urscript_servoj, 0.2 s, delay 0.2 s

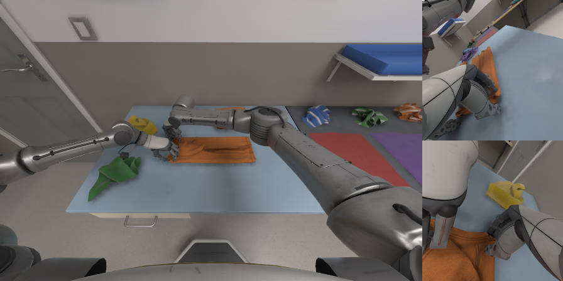R joints 76 9 -77 69 74 -53 6, 653 195 778, -4 -13 -99, 34 93 -13, 29, tips 15 28 134, 24 73 135, 7 74 135, -11 74 132. L joints 40 69 -55 120 95 -44 -36, 520 203 779, 2 -13 -99, -14 98 -14, 29, tips 15 -28 134, 25 -74 135, 7 -74 135, -11 -74 131. Torso joints 644. Base. Head 0 48. Camera 133 2 1341, 67 0 -74, 0 -100 0
servoj([1.3347, 0.1554, -1.3435, 1.2044, 1.2829, -0.9213, 0.0977]) # right
rq_move(184) # right
set_thumb([0.015, 0.028, 0.134]) # right
set_index([0.024, 0.073, 0.135]) # right
set_middle([0.007, 0.074, 0.135]) # right
set_ring([-0.011, 0.074, 0.132]) # right
servoj([0.7041, 1.1974, -0.9621, 2.1025, 1.6570, -0.7652, -0.6242]) # left
rq_move(183) # left
set_thumb([0.015, -0.028, 0.134]) # left
set_index([0.025, -0.074, 0.135]) # left
set_middle([0.007, -0.074, 0.135]) # left
set_ring([-0.011, -0.074, 0.131]) # left
set_torso([0.644])
set_base([0.000, 0.000, 0.0000])
set_head([-0.0012, 0.8371])

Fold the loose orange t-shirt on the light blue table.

servoj([1.3291, 0.1670, -1.3474, 1.2222, 1.2779, -0.9261, 0.1040]) # right
rq_move(215) # right
set_thumb([0.016, 0.035, 0.134]) # right
set_index([0.024, 0.067, 0.135]) # right
set_middle([0.007, 0.065, 0.135]) # right
set_ring([-0.011, 0.064, 0.132]) # right
servoj([0.7057, 1.1847, -0.9668, 2.1012, 1.6444, -0.7623, -0.6122]) # left
rq_move(211) # left
set_thumb([0.016, -0.032, 0.134]) # left
set_index([0.025, -0.065, 0.135]) # left
set_middle([0.006, -0.066, 0.135]) # left
set_ring([-0.011, -0.066, 0.131]) # left
set_base([0.000, 0.000, -0.0002])
